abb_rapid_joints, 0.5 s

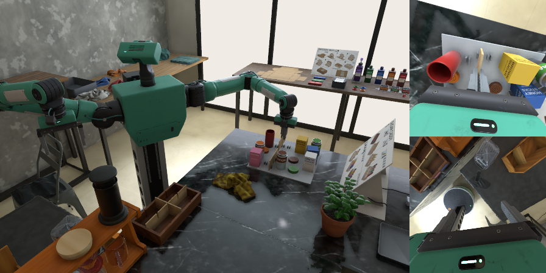R joints 6 114 21 116 -56 101 -147, 384 -427 356, 0 0 -100, 0 -100 0, 110. L joints 95 99 -96 107 -91 89 -51, 396 621 87, 0 0 -100, 85 52 0, 3. Torso joints 668. Base. Camera 1383 -400 863, -77 41 -49, 49 87 -3
T_ROB_R: MoveAbsJ [5.9,114.2,21.2,116.3,-55.6,101.5,-146.8], vmax, fine, tool0;
T_ROB_R: g_MoveTo 110.0;
T_ROB_L: MoveAbsJ [95.0,99.4,-95.9,106.5,-90.9,89.1,-51.2], vmax, fine, tool0;
T_ROB_L: g_MoveTo 2.8;
Set_torso [668.3];
Set_base [0.0,0.0,0.0];

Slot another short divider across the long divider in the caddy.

T_ROB_R: MoveAbsJ [5.8,114.3,21.3,116.2,-55.5,101.5,-146.8], vmax, fine, tool0;
T_ROB_L: MoveAbsJ [99.9,94.2,-90.0,113.5,-86.5,99.2,-47.7], vmax, fine, tool0;
T_ROB_L: g_MoveTo 0.0;
Set_torso [667.2];
Set_base [0.0,-0.1,0.0];
